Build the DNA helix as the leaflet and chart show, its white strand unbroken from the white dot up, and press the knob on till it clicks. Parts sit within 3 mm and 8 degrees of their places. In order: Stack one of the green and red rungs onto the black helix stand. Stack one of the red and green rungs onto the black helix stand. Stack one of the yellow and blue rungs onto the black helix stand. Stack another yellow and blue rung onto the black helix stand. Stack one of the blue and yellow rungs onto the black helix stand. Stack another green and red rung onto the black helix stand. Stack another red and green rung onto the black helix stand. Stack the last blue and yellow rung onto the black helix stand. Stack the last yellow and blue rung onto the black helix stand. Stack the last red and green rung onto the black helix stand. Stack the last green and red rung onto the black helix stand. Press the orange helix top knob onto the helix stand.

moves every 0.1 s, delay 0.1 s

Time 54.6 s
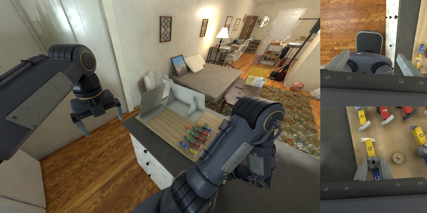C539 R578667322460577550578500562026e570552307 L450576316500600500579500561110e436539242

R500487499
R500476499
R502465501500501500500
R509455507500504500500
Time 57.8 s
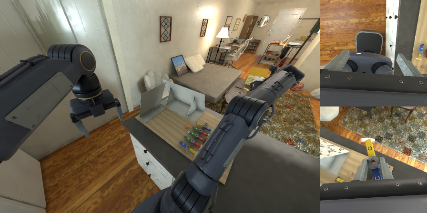C539 R643589396515576563597500476026e570557316 L450576316500600500579500561110e436539242

R500503498
R500504498
R499505498
R499505498
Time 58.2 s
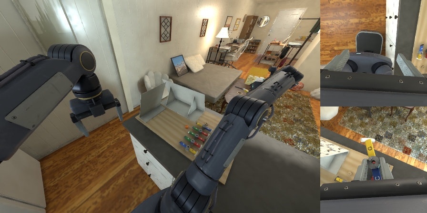C539 R643591396515577562597500476026e570557316 L450576316500600500579500561110e436539242

R500504498
R500504498
R500504498
R499505499
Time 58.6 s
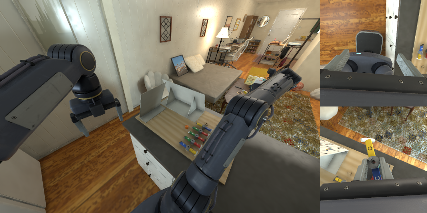C539 R644593396515577562597500476026e570557316 L450576316500600500579500561110e436539242

R499505499
R500504498
R500502498
hold
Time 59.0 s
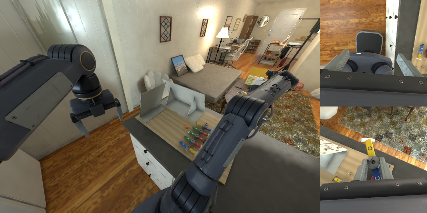C539 R643596396515577562597500476026e569556316 L450576316500600500579500561110e436539242

hold
R499511498500496500500e506503498
R499525498500490500500
R500538499500485500500
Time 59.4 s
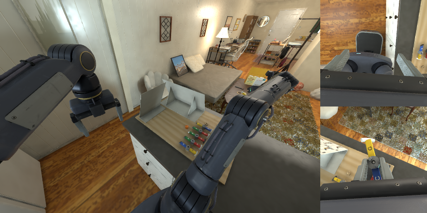C539 R643598396514577562598500478027e570557315 L450576316500600500579500561110e436539242

R499544499500483500500
R499547499500482500500
R499546498501481500500
R499547498501481500500
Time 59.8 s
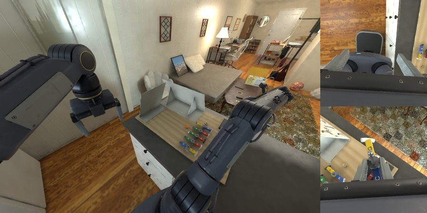C539 R643616396499577564600500502027e578564317 L450576316500600500579500561110e436539242

R499547498500482500500
R499543499500484500500
R499536499500487500500
R499527498500493500500
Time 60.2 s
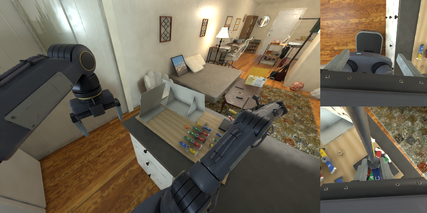C539 R643637396481577561596500529027e588578319 L450576316500600500579500561110e436539242

R499521498
R499513499
R500508499
R500505499
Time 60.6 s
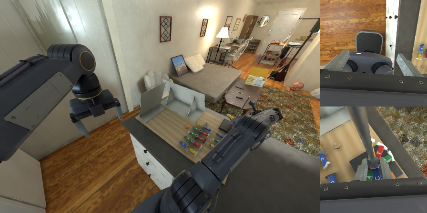C539 R643646396478577560594500535027e591584320 L450576316500600500579500561110e436539242

R500504498
R499502498
hold
hold
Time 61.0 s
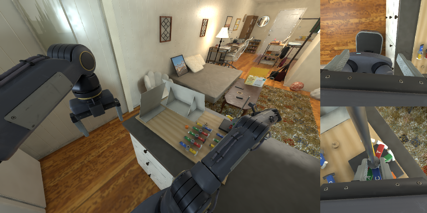C539 R643648396478577560594500535027e591584320 L450576316500600500579500561110e436539242

R499501499500500500518
hold
hold
hold
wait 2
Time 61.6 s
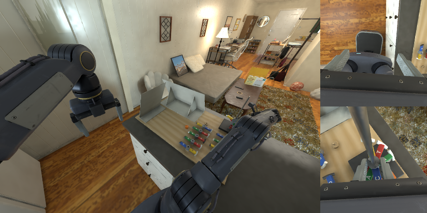C539 R643649396478577560594500535036e591584320 L450576316500600500579500561110e436539242

R500498498
hold
R501496495
R503491488
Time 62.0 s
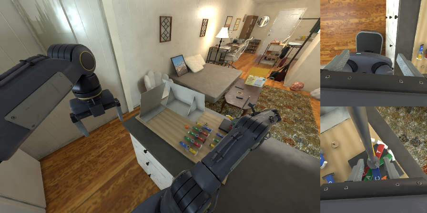C539 R643649396478577560594500535045e591584320 L450576316500600500579500561110e436539242

R504484478500497500500
R503480469500491500500
R493483463500485500500
R476493459500479500500
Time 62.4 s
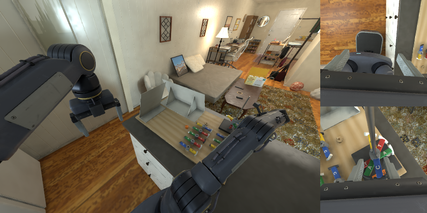C539 R645643388474577559592500540045e592581316 L450576316500600500579500561110e436539242

R463506462500475500500
R459519469500474500500
R461528475500475501500
R470529481500479501500
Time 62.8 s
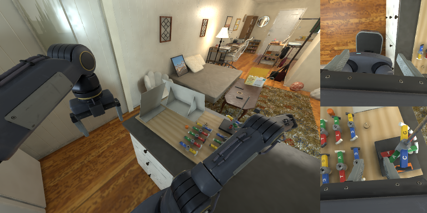C539 R632645373457577547573499568045e590575312 L450576316500600500579500561110e436539242

R480525486499484500500
R488517490499489500500
R493509493500494500500
R497503496
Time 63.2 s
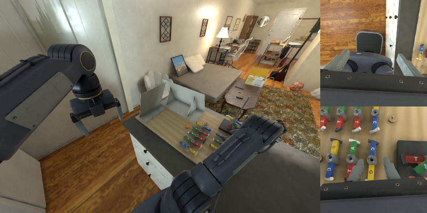C539 R623656366446577535554500584045e591577313 L450576316500600500579500561110e436539242

hold
hold
hold
R495509502
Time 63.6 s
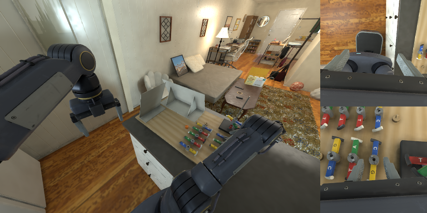C539 R622657366446577534553500585045e591577313 L450576316500600500579500561110e436539242

R491518505
R491520505499499501500
R495517503
R498511500500500500500
